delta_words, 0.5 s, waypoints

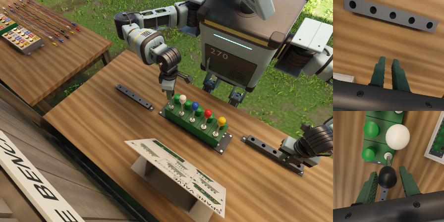R -2 675 510, 2 100 0, -20 0 -98, 42. L 450 734 212, -1 100 0, 80 1 -60, 14. Base. Camera 904, -3 85 52, 100 3 0

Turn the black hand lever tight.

R up 18 tipaway 0 L down 1 near 1 tipright 1 B500500500
